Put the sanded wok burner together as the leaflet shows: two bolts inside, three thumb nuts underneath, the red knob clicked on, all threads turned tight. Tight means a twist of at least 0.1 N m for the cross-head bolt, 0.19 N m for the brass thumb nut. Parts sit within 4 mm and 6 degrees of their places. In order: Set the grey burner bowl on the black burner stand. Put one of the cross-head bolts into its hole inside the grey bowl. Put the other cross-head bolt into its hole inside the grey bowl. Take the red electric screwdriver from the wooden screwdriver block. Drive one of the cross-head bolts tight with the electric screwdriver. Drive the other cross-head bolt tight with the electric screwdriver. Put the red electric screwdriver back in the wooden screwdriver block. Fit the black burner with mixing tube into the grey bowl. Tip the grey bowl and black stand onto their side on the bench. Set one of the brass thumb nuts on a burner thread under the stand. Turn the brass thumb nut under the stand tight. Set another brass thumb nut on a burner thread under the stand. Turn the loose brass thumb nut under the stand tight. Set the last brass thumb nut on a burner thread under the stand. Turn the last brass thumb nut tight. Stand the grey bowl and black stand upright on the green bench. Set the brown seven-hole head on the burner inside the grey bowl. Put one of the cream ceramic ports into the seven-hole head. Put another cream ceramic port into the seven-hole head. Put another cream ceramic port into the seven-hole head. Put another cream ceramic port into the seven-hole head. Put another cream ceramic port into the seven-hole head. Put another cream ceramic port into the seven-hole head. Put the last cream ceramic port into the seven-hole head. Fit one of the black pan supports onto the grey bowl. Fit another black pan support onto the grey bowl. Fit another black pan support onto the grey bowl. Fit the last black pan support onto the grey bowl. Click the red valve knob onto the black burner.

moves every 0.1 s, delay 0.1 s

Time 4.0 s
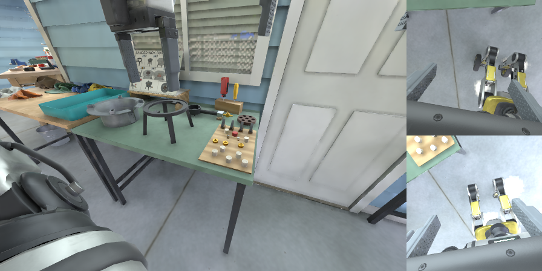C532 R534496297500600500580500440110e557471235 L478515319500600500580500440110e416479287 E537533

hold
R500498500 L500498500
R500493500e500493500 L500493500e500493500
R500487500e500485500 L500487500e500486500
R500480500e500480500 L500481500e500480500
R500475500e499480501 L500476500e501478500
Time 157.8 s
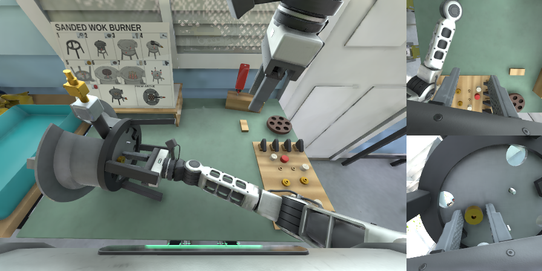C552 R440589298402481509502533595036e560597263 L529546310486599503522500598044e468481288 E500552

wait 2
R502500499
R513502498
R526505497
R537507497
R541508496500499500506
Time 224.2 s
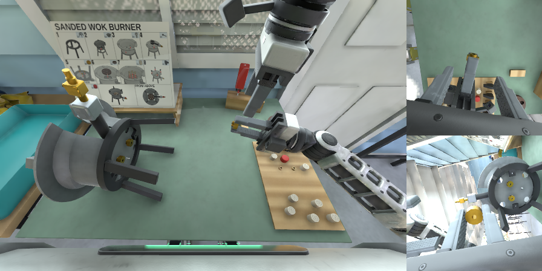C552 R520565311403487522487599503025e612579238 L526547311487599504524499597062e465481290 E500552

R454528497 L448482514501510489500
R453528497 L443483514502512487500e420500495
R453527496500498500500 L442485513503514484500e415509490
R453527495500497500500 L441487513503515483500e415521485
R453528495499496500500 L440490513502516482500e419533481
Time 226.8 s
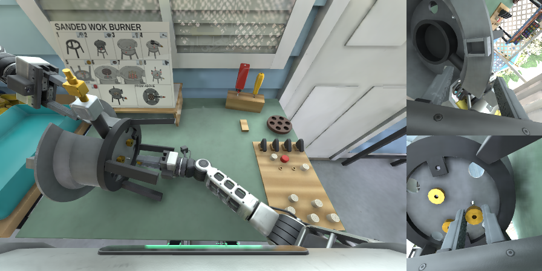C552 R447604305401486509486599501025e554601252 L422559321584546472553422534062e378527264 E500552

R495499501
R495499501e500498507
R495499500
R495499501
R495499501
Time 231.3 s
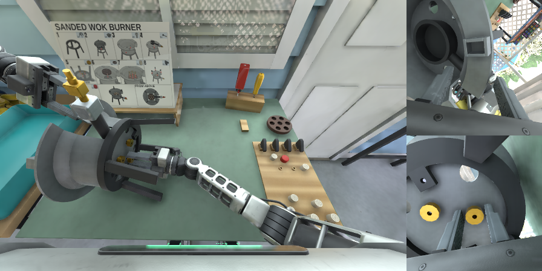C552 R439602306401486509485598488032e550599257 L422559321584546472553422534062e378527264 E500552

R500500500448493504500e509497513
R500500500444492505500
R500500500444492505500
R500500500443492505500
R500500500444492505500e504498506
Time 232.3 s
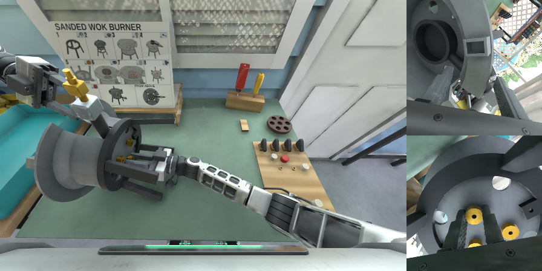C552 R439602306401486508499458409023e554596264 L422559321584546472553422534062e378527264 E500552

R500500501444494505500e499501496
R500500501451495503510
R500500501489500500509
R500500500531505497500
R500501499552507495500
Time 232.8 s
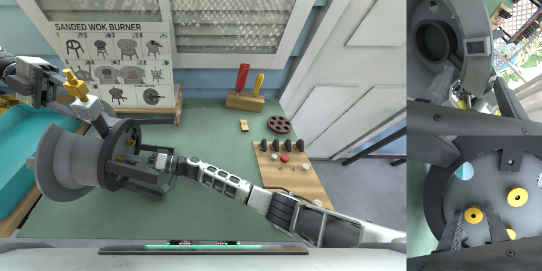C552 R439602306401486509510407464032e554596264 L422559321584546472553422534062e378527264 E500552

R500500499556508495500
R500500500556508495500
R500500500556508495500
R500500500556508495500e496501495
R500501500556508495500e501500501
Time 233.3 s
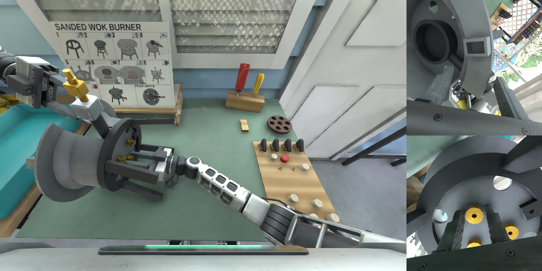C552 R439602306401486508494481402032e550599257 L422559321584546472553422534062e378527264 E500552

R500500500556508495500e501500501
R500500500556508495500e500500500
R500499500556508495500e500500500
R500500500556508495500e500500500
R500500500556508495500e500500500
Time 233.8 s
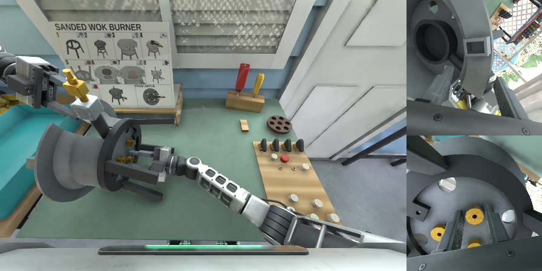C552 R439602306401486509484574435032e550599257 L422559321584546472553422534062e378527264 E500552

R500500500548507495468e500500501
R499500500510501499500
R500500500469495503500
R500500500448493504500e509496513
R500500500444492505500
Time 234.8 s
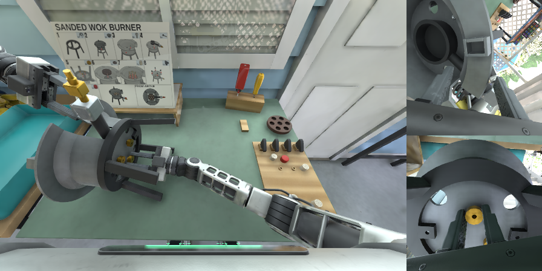C552 R439603306401486509489519402024e554597264 L422559321584546472553422534062e378527264 E500552

R500500501444493505500e500500499
R500500501444493504500e500500499
R500500501443493504500e500501499
R499500501443494504500e501501499
R499500501447494504500
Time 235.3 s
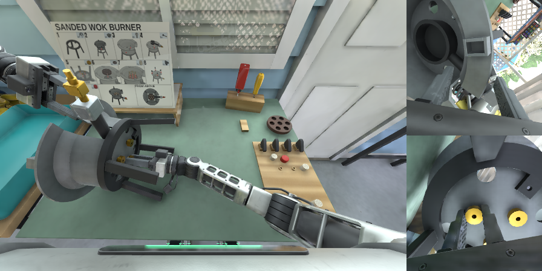C552 R439602306401486507506426434023e554596264 L422559321584546472553422534062e378527264 E500552

R500500501467496502500e501499501
R500500501487499500500
hold
hold
R499500501523504497510
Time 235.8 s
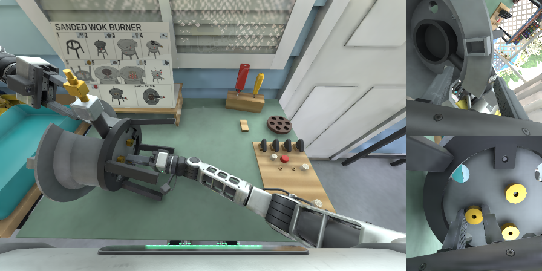C552 R439603306401486508513403479023e554597264 L422559321584546472553422534062e378527264 E500552

R499500501546507495509
R499500500556508495500
R500501499557508495500
R500501500556508495500e494503490
R500500500556508495500e497502494
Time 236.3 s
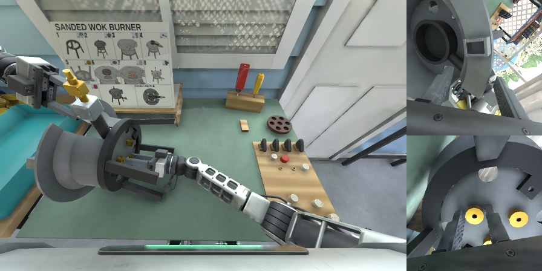C552 R439603306401486508501443418032e550598259 L422559321584546472553422534062e378527264 E500552

R500500500556508495500e499501497
R500500499556508495500e500500499
R500500500556508495500e501500501
R500500500556508495500e500500500
R500500500556508495500e500500500
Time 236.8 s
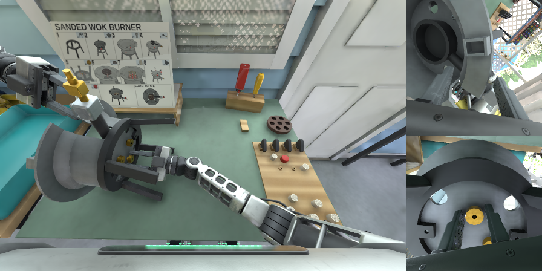C552 R439602306401486509486541410032e549599257 L422559321584546472553422534062e378527264 E500552

R500500500556508495500e500500500
R500500500556508495500e500500501
R500500500549507495468e501500501
R500500500511501499500
R500500500469495503500
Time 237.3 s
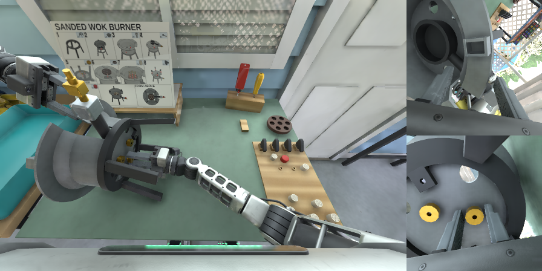C552 R439602306401486509485598488025e550599257 L422559321584546472553422534062e378527264 E500552

R500500500448493504500e509496513
R500500500444492505500
R500500500444492505500
R500500500444492505500
R500500501444492505500e503499505
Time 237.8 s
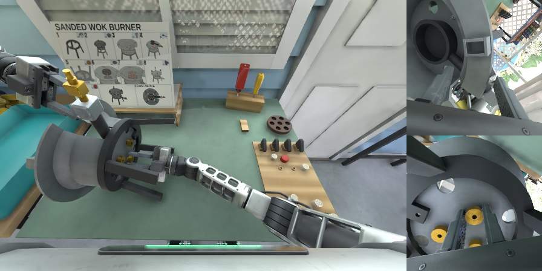C552 R439603306401486508485557419025e553597262 L422559321584546472553422534062e378527264 E500552

R500500501444492505500e501500501
R500500501443493505500e500500499
R500500501443493505500e500500498
R500500501444493505500e500500499
R500500501444493504500e500501499
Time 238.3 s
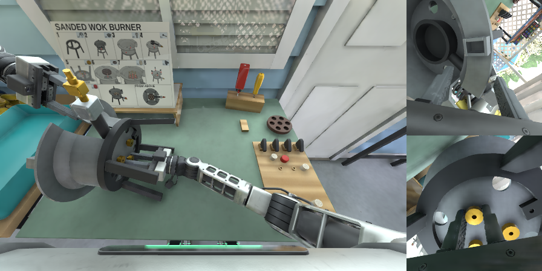C552 R439602306401486508499458409025e554596264 L422559321584546472553422534062e378527264 E500552

R500500501443493504500e500501498
R500500501451494504510e500501497
R500500501489500501507
R500500501531506497500
R500500499552508495500
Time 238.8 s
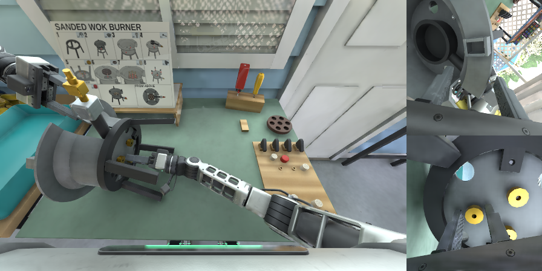C552 R439602306401485508511407464032e553597263 L422559321584546472553422534062e378527264 E500552

R500500499556508494500
R500500500556508494500
R500500500556508495500e495501494
R500501500556508495500e499500499
R500500500556508495500e500500502
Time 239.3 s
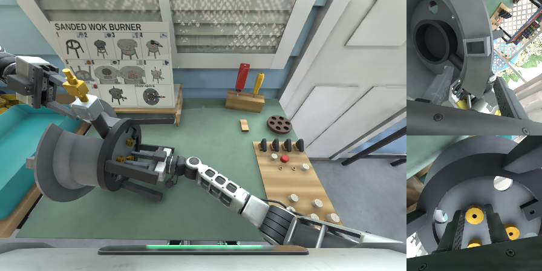C552 R439602306401486509494480402032e549599257 L422559321584546472553422534062e378527264 E500552

R500500500556507495500e500500502
R500500500556507495500e499500500
R500500500556508495500e500500500
R500500500556508495500e501500501
R500500500556508495500e500500500
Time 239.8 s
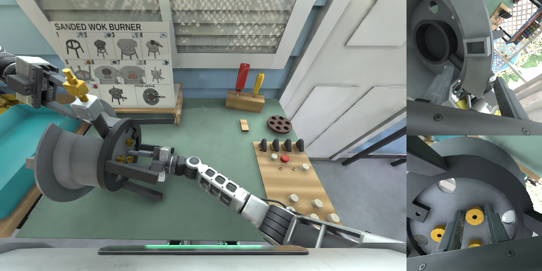C552 R439602306401486509484574435032e549599257 L422559321584546472553422534062e378527264 E500552

R500500500549507495468e500500500
R499500500511501499500
R500500500469495503500
R500500500448493505500e508497512
R500500500444493505500
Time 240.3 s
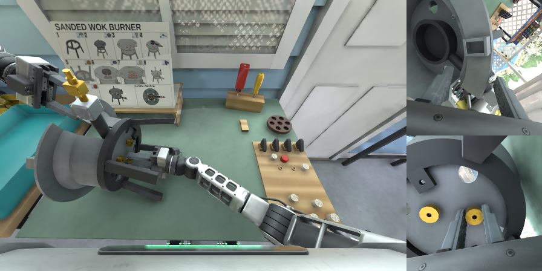C552 R439602306401486508484594469024e550598258 L422559321584546472553422534062e378527264 E500552

R500500500444492505500
R500500500444492505500
R500500501444492505500e503497506
R500500501443492505500e500500500
R500500501443493505500
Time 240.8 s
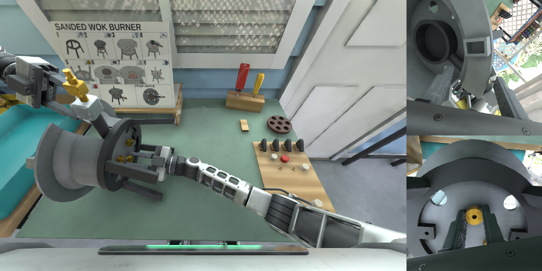C552 R439602306401486508489519402023e554597264 L422559321584546472553422534062e378527264 E500552

R500500501444493505500e500501499
R500500501444493504500e499500498
R500500501443493504500e500500498
R499500501443494504500e500501499
R499500501451495504510
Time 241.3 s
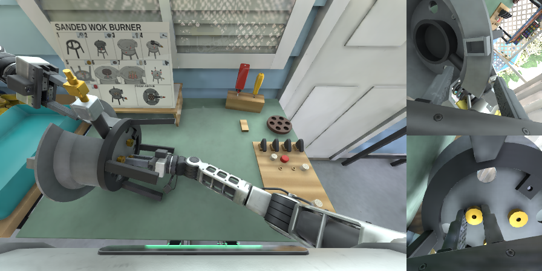C552 R439603306401486507506425434023e553596264 L422559321584546472553422534062e378527264 E500552

R499500501490500500509
R500500501531505496500
R500500500552508495500
R500500500556508495500
R500501499556508495500
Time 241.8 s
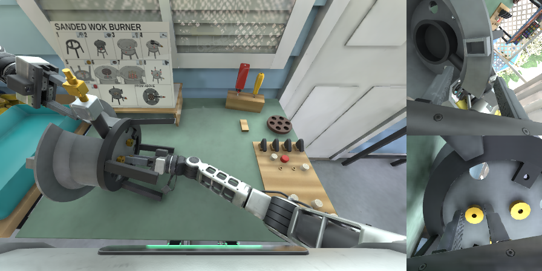C552 R439602306401486509504427432032e552597261 L422559321584546472553422534062e378527264 E500552

R500500499556508495500e493502490
R500500500556508495500e497501496
R500500500556508495500e500500501
R500501500556508495500e500500501
R500500500556508495500e499500500
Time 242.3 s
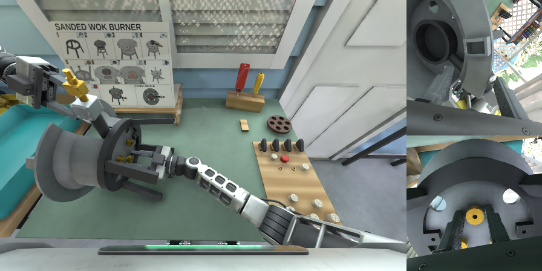C552 R439602306401486509488522403032e549599257 L422559321584546472553422534062e378527264 E500552

R500500500556508494500e499500500
R500500500556508494500e500500501
R500500500556507495500e500500501
R500500500552507495500e499500500
R500499500533505497500
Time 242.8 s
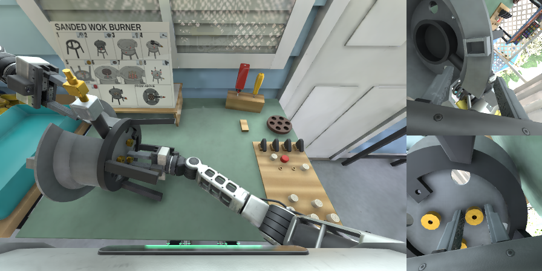C552 R439603306401486509484594471032e549599257 L422559321584546472553422534062e378527264 E500552

R500500500513502499500
hold
hold
R500500500476496502468
R500500500454493504500e508498511
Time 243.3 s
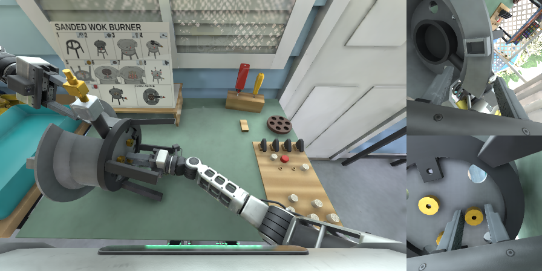C552 R439603306401486509486599501032e549599257 L422559321584546472553422534062e378527264 E500552

R500500500445492505500
R500500500444493505500
R500500500443492505500e509495514
R500500500444492505500
R500500501444492505500e503498505
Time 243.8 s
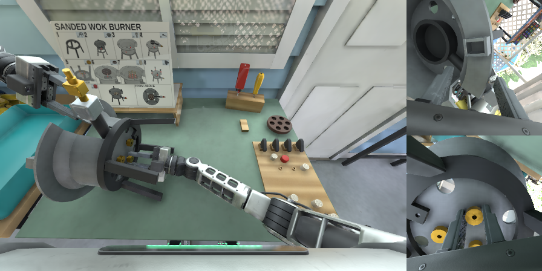C552 R439602306401486509485557419025e553597262 L422559321584546472553422534062e378527264 E500552

R500500501444492505500e499500498
R500499501444492505500e499500499
R500499501444493505500e500500499
R500499501443494504500e501500499
R500499502443494504500e501500499
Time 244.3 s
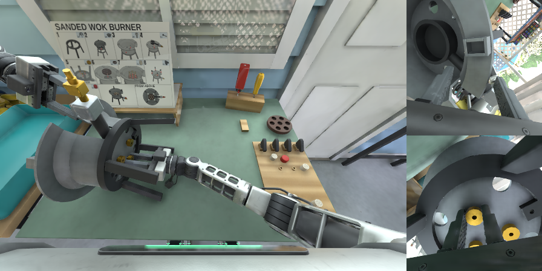C552 R439603306401486507499459409023e553596264 L422559321584546472553422534062e378527264 E500552

R500500502444494505500e500501499
R500500502451495504510
R500500502489500500509
R500500502531505497500
R499500499552508495500
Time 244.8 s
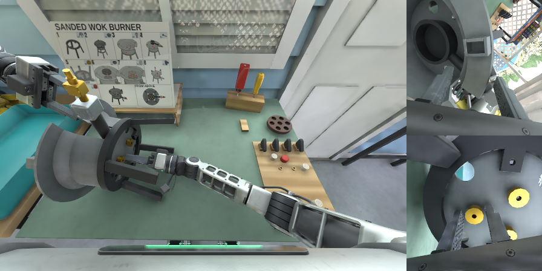C552 R439602306401486508510407464033e554596265 L422559321584546472553422534062e378527264 E500552

R500500499556508495500
R500500500556508495500
R500501500556508495500
R500501500556508495500e496501494
R500500500556508495500e501500501
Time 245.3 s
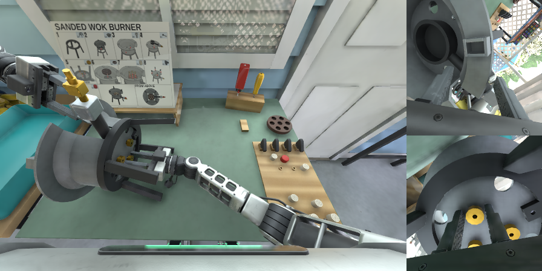C552 R439602306401486509494481402032e549599257 L422559321584546472553422534062e378527264 E500552

R500500500556508495500e502499503
R500500500556508495500e500500500
R500500500556508495500e499500500
R500500500556508495500e500500500
R500500500556507495500e501500501
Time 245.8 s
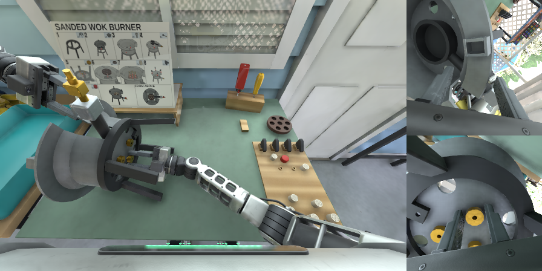C552 R439603306401486509483574435032e549599257 L422559321584546472553422534062e378527264 E500552

R500500500549506495468e500500500
R500500500511502499500
R499500499469496503500
R499500499447492504500e509496513
R499500500444492505500
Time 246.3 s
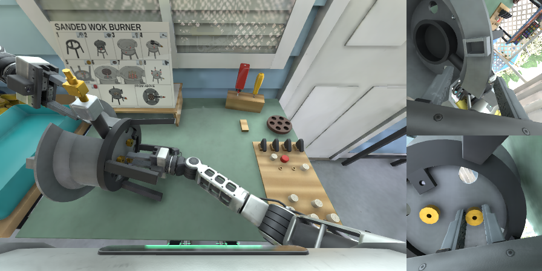C552 R439602306401486509483594469025e549598258 L422559321584546472553422534062e378527264 E500552

R499499500444492505500e509495515
R500499500444492505500
R500499500444492505500e503498506
R500499501444492505500e499500499
R500499501443493505500e499500498
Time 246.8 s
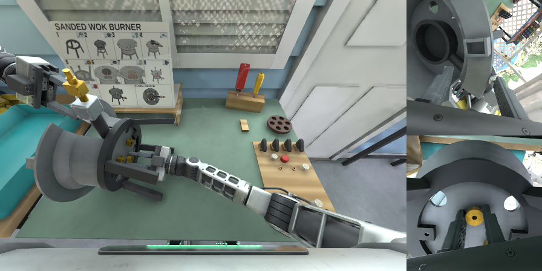C552 R439603306401486508489519402025e553596264 L422559321584546472553422534062e378527264 E500552

R500499501443493505500e499500499
R500499501444493505500e500500500
R500500501444493505500e500501500
R500501501444493505500e500501499
R500501501451494504510
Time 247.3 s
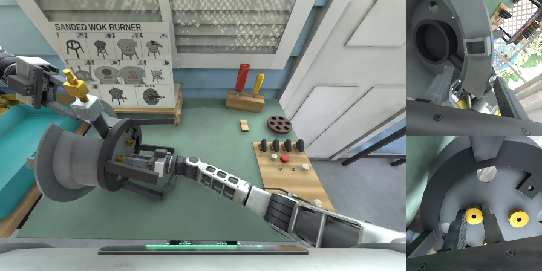C552 R438602306401486508505426433024e553596264 L422559321584546472553422534062e378527264 E500552

R500501501489500500509
R500501500531505496500
R500500499552508495500
R500500500556508495500
R500501500556508495500
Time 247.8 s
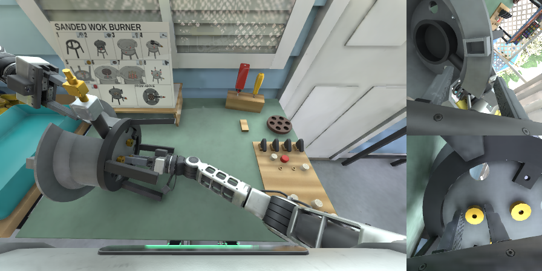C552 R438602306401486509504427432032e552597262 L422559321584546472553422534062e378527264 E500552

R499500500556508495500e493502491
R500500500556508495500e497501496
R500500500556508495500e499500499
R500500500556507495500e500500500
R500500500556507495500e500500501
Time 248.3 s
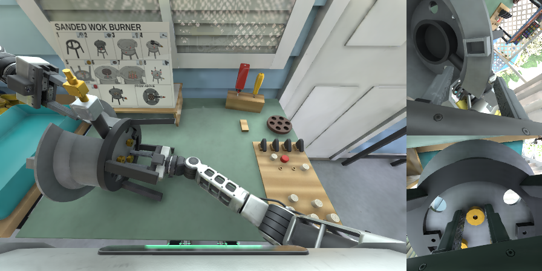C552 R439602306401486509488522403032e549599257 L422559321584546472553422534062e378527264 E500552

R500500500556508495500e500500500
R500500500556508495500e500500500
R500500500556508495500e501500501
R500500500549507496468e502499503
R500500500510501499500
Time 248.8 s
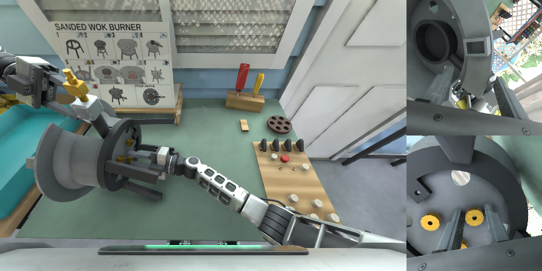C552 R438602306401486509484594471032e549598258 L422559321584546472553422534062e378527264 E500552

R500500500469495502500
R500500500448493504500
R500500500444493505500e509496513
R500500500444492505500e507496512
R500500501444492505500
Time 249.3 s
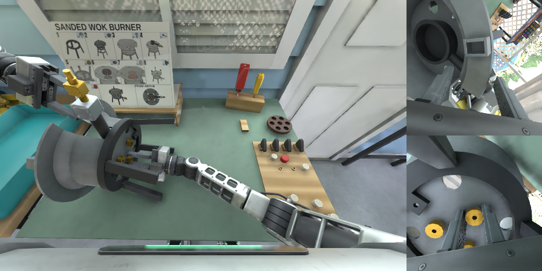C552 R438602306401486509483572433025e552597262 L422559321584546472553422534062e378527264 E500552

R500500501444492505500e501499502
R500500501444492505500e499501499
R500499501444493505500e499501498
R500499501444493505500e500500499
R500500502443493505500e500500500
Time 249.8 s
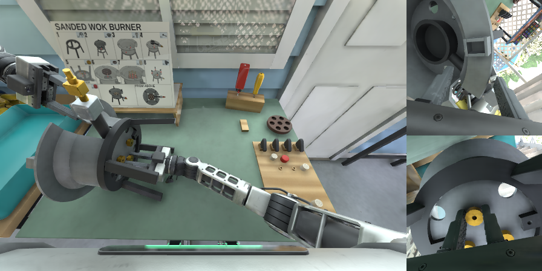C552 R438602306401486508495478403024e553596264 L422559321584546472553422534062e378527264 E500552

R500500502443493505500e499501499
R500500502444494504500e499501497
R500500502448494504500
R500500502466497502500
hold
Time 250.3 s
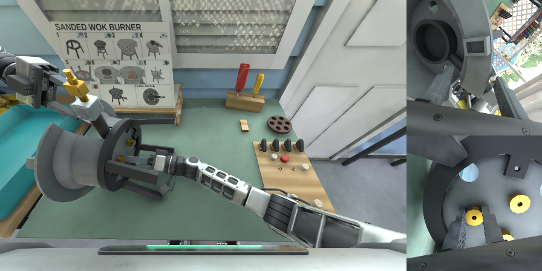C552 R438602306401485508512406467023e553596264 L422559321584546472553422534062e378527264 E500552

hold
R500501502500501499500
R500501502504501499510
R500500502523504497509
R499500501544507495500
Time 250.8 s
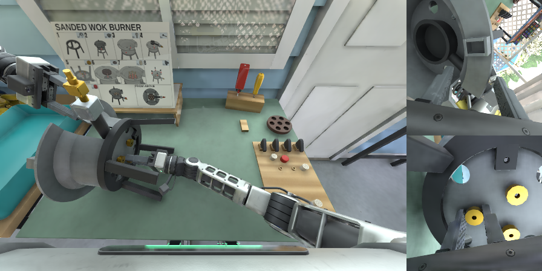C552 R438602306401485508512404477033e553596265 L422559321584546472553422534062e378527264 E500552

R500500500554508495500
R500500500556508495500
R500500499556508495500
R500500499556508495500e495502493
R500500500556508495500e499501499
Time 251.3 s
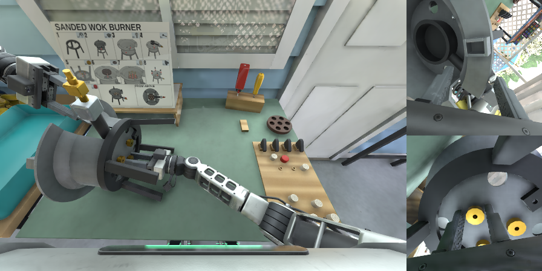C552 R438602306401486509497461408032e549598258 L422559321584546472553422534062e378527264 E500552

R500500501556508495500e500500501
R500501500556508495500e499500500
R500500500556508495500e500500500
R500500500556508495500e500500501
R500500500556508494500e500500500
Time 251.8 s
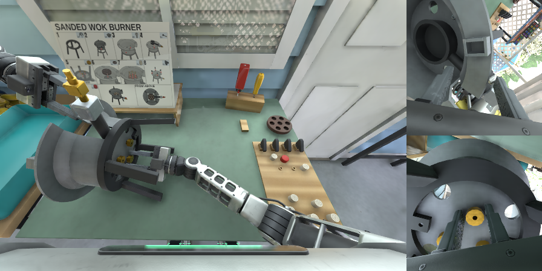C552 R438602306401486509484559421032e549598258 L422559321584546472553422534062e378527264 E500552

R500500500556508494500e500500500
R500500500549506495468e500500501
R500500500510501499500
R500500500469496503500e506498509
R500500500448493505500
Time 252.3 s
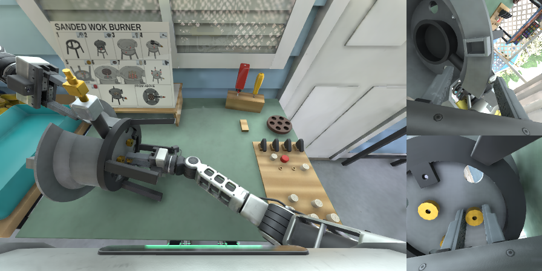C552 R438602306401486509485598485025e549598258 L422559321584546472553422534062e378527264 E500552

R500500500444492505500
R500500500444492505500
R500500500444492505500
R500500501444492505500e502498505
R500499501444493505500e500499501
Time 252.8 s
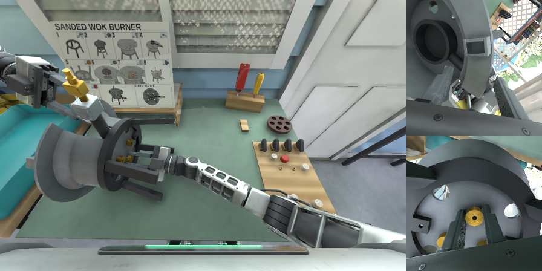C552 R438602306401486508487539409025e553597264 L422559321584546472553422534062e378527264 E500552

R500499501443493505500e499500498
R500499501443493505500
R500500502444493505500e500501500
R500500502444493505500e498502497
R500500502443494505500e499501497
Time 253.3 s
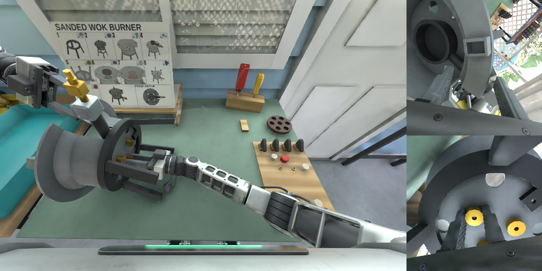C552 R438602306401486507502441420025e553596265 L422559321584546472553422534062e378527264 E500552

R500500502451495504510e500501497
R500500502490500500507
R500501501531505496500
R500500500552508495500
R500500499556508495500
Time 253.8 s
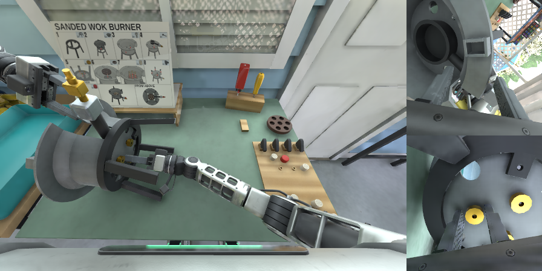C552 R438602306401486509507415448032e552597262 L422559321584546472553422534062e378527264 E500552

R500500499556508495500
R500501500556508495500e495501494
R499500500556508495500e499499500
R500500501556508495500e501499502
R500501500556508495500e501500501
